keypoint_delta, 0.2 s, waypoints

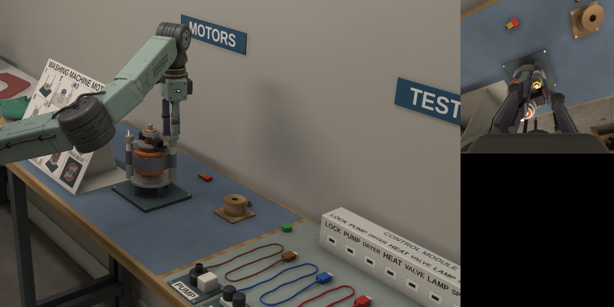R -127 603 1588, 0 100 0, 34 0 -94, 23. Base. Camera 791, 1 38 92, 100 -4 0

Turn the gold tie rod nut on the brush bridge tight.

R501500501499500499500500499 B500500500
